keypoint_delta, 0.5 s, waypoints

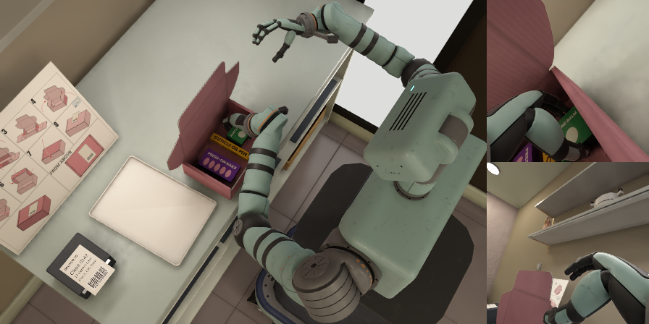R 84 1074 775, -62 38 -69, -68 -70 22, 60, tips 13 3 105, 18 76 106, 4 76 105. L 18 1324 664, 0 100 0, 85 0 -53, 50, tips 12 -8 105, 18 -70 105, 4 -71 105. Base. Camera 2162, 2 92 39, 100 -2 0

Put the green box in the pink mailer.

R500500500497497501503503499t500500500i500500500m500500500 L500500500509500494491500505t500506500i500494500m500494500 B500500500
